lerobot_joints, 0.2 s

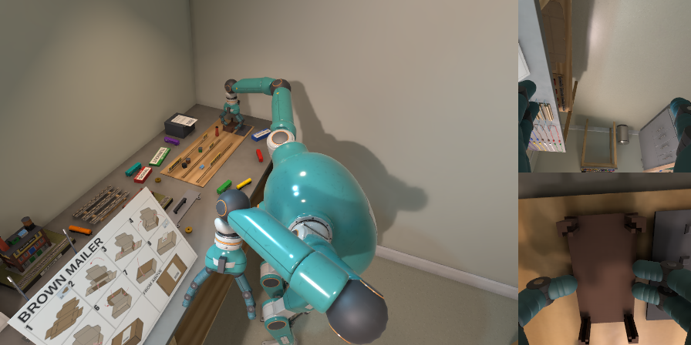R joints 100 124 -104 72 -63 73 -10, 281 -736 14, 0 -1 -100, -90 43 0, 49, tips 0 -33 132, 12 32 134, -12 32 134. L joints 57 129 3 138 -63 104 -145, 299 381 207, 12 47 -88, -96 27 1, 126, tips 0 75 145, 12 -74 147, -12 -74 147. Torso joints 387. Base. Camera 273 717 866, -9 -77 -63, -100 6 6
{"right_j1.pos": 100.1, "right_j2.pos": 123.8, "right_j3.pos": -103.9, "right_j4.pos": 72.2, "right_j5.pos": -62.9, "right_j6.pos": 73.1, "right_j7.pos": -9.7, "right_grip.pos": 39, "right_thumb_x.pos": 0.0, "right_thumb_y.pos": -33.3, "right_thumb_z.pos": 132.1, "right_index_x.pos": 11.5, "right_index_y.pos": 32.4, "right_index_z.pos": 133.9, "right_middle_x.pos": -11.5, "right_middle_y.pos": 32.5, "right_middle_z.pos": 133.8, "left_j1.pos": 57.3, "left_j2.pos": 128.9, "left_j3.pos": 2.9, "left_j4.pos": 137.6, "left_j5.pos": -63.4, "left_j6.pos": 104.3, "left_j7.pos": -144.8, "left_grip.pos": 100, "left_thumb_x.pos": 0.0, "left_thumb_y.pos": 75.2, "left_thumb_z.pos": 145.4, "left_index_x.pos": 11.5, "left_index_y.pos": -74.1, "left_index_z.pos": 146.5, "left_middle_x.pos": -11.5, "left_middle_y.pos": -74.1, "left_middle_z.pos": 146.5, "t1.pos": 387.1, "forward.pos": 0.0, "left.pos": 0.0, "turn_left.pos": 0.0}

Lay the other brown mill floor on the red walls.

{"right_j1.pos": 100.0, "right_j2.pos": 124.1, "right_j3.pos": -102.9, "right_j4.pos": 72.2, "right_j5.pos": -63.3, "right_j6.pos": 74.1, "right_j7.pos": -9.6, "right_grip.pos": 27, "right_thumb_x.pos": 0.0, "right_thumb_y.pos": -29.3, "right_thumb_z.pos": 131.1, "right_index_x.pos": 11.5, "right_index_y.pos": 29.4, "right_index_z.pos": 132.9, "right_middle_x.pos": -11.5, "right_middle_y.pos": 29.5, "right_middle_z.pos": 132.8, "left_j1.pos": 57.4, "left_j2.pos": 128.9, "left_j3.pos": 2.9, "left_j4.pos": 137.6, "left_j5.pos": -63.4, "left_j6.pos": 104.3, "left_j7.pos": -144.8, "left_grip.pos": 100, "left_thumb_x.pos": 0.0, "left_thumb_y.pos": 75.2, "left_thumb_z.pos": 145.4, "left_index_x.pos": 11.5, "left_index_y.pos": -74.1, "left_index_z.pos": 146.5, "left_middle_x.pos": -11.5, "left_middle_y.pos": -74.1, "left_middle_z.pos": 146.5, "t1.pos": 387.2, "forward.pos": 0.0, "left.pos": -0.1, "turn_left.pos": 0.0}
